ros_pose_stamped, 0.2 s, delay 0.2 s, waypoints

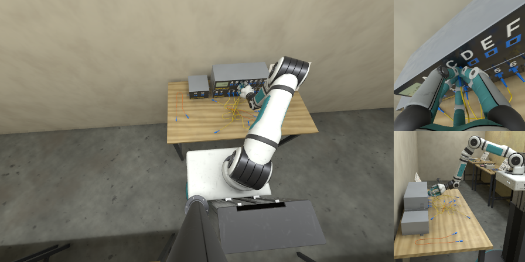R 728 -232 154, 94 7 -33, -33 -3 -94, 8, tips 0 -9 147, 6 0 145, 7 12 148, -7 11 148, -11 0 147. Base. Camera 0 180 950, 41 -3 -91, -8 -100 0
pose: {position: {x: 0.7277, y: -0.2316, z: 0.1539}, orientation: {x: -0.599, y: 0.552, z: -0.396, w: 0.424}}
gripper: {position: 0.0084}
thumb: {thumb_x: 0.0000, thumb_y: -0.0094, thumb_z: 0.1467}
index: {index_x: 0.0063, index_y: 0.0001, index_z: 0.1449}
middle: {middle_x: 0.0074, middle_y: 0.0121, middle_z: 0.1478}
ring: {ring_x: -0.0074, ring_y: 0.0108, ring_z: 0.1475}
little: {little_x: -0.0106, little_y: 0.0001, little_z: 0.1468}
base: {forward: 0.0000, left: 0.0000, turn_left: 0.000}

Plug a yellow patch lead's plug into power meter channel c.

pose: {position: {x: 0.7328, y: -0.2317, z: 0.1547}, orientation: {x: -0.601, y: 0.554, z: -0.395, w: 0.420}}
gripper: {position: 0.0000}
thumb: {thumb_x: 0.0000, thumb_y: -0.0069, thumb_z: 0.1467}
index: {index_x: -0.0046, index_y: -0.0006, index_z: 0.1395}
middle: {middle_x: 0.0053, middle_y: 0.0073, middle_z: 0.1452}
ring: {ring_x: -0.0043, ring_y: 0.0055, ring_z: 0.1458}
little: {little_x: 0.0015, little_y: -0.0001, little_z: 0.1408}
base: {forward: 0.0001, left: 0.0006, turn_left: 0.000}
